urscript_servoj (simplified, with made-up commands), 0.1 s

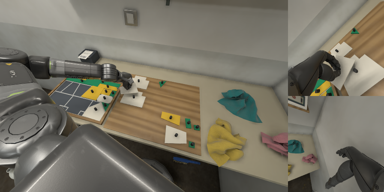R joints 159 58 -103 75 -95 115 -145, 348 -464 623, 0 0 -100, 87 -50 0, 96, tips 15 -12 123, 21 106 124, 4 106 125, -13 107 122, -28 104 102. L joints 84 84 -110 119 38 -47 68, 402 391 72, 1 1 -100, -99 -15 -1, 5, tips 16 -36 124, 24 -57 125, 7 -56 125, -10 -42 56, -22 -42 51. Torso joints 366. Base. Head 33 52. Camera 55 41 601, 51 34 -79, 55 -84 0
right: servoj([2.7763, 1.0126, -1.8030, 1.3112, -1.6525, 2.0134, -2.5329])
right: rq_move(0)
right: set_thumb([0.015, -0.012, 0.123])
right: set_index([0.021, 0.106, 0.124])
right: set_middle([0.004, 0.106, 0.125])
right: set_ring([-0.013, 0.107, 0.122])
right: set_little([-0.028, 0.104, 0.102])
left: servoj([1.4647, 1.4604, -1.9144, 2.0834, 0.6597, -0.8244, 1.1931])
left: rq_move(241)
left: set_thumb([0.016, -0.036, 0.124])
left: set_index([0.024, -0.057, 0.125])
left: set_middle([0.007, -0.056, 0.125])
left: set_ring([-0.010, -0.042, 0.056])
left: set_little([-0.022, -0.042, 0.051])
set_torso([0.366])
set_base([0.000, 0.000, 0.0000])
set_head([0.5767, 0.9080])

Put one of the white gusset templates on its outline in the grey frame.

left: servoj([1.4306, 1.6080, -1.8987, 2.1009, 0.6082, -0.8694, 1.3176])
left: rq_move(255)
left: set_thumb([0.016, -0.050, 0.119])
left: set_index([0.023, -0.051, 0.123])
left: set_middle([0.006, -0.048, 0.121])
left: set_ring([-0.011, -0.042, 0.056])
left: set_little([-0.021, -0.041, 0.052])
set_base([0.000, 0.000, -0.0001])
